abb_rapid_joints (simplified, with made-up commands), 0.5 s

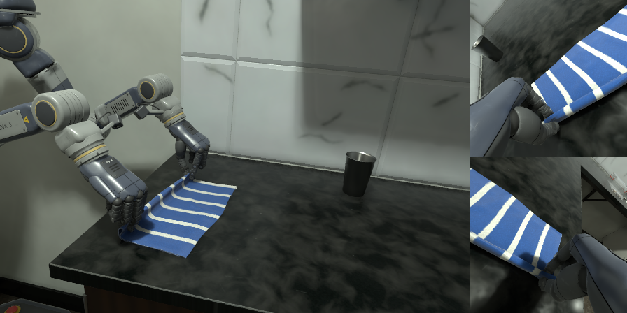R joints -73 47 67 96 -47 -74 3, 514 -41 863, 0 0 -100, 99 -15 0, 0, tips 15 37 124, 17 51 125, 6 45 64, -10 42 57, -22 41 52. L joints 36 33 -41 96 22 -84 4, 549 214 863, 0 0 -100, -99 15 0, 0, tips 15 -36 125, 17 -51 125, 6 -45 64, -10 -42 57, -22 -41 52. Torso joints 543. Camera 795 -523 1219, -17 92 -36, 98 20 7
T_ROB_R: MoveAbsJ [-73.2,46.7,67.3,96.4,-47.4,-73.7,2.9], v10, fine, tool0;
T_ROB_R: g_MoveTo 0.0;
T_ROB_R: Set_thumb [14.6,36.8,124.4];
T_ROB_R: Set_index [16.6,51.3,125.3];
T_ROB_R: Set_middle [6.3,44.6,64.3];
T_ROB_R: Set_ring [-10.3,42.5,57.2];
T_ROB_R: Set_little [-21.7,41.1,51.9];
T_ROB_L: MoveAbsJ [35.6,33.4,-40.6,96.3,21.9,-83.6,3.6], v10, fine, tool0;
T_ROB_L: g_MoveTo 0.0;
T_ROB_L: Set_thumb [15.0,-35.7,125.0];
T_ROB_L: Set_index [16.9,-50.9,125.5];
T_ROB_L: Set_middle [6.2,-44.7,64.2];
T_ROB_L: Set_ring [-9.8,-42.2,57.2];
T_ROB_L: Set_little [-21.9,-41.1,51.8];
Set_torso [542.6];

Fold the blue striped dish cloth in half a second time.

T_ROB_R: MoveAbsJ [-77.2,45.6,67.2,100.9,-48.2,-76.7,3.4], v50, fine, tool0;
T_ROB_R: g_MoveTo 33.8;
T_ROB_R: Set_thumb [14.8,13.6,124.4];
T_ROB_R: Set_index [15.1,80.9,125.6];
T_ROB_R: Set_middle [6.3,43.4,73.9];
T_ROB_R: Set_ring [-10.2,39.8,66.2];
T_ROB_R: Set_little [-20.9,39.5,58.5];
T_ROB_L: MoveAbsJ [37.7,31.4,-40.4,101.7,22.1,-87.4,2.8], v50, fine, tool0;
T_ROB_L: g_MoveTo 33.7;
T_ROB_L: Set_thumb [15.1,-12.4,124.4];
T_ROB_L: Set_index [15.0,-81.2,125.7];
T_ROB_L: Set_middle [6.2,-43.1,74.1];
T_ROB_L: Set_ring [-9.8,-40.3,66.0];
T_ROB_L: Set_little [-20.8,-39.5,58.4];
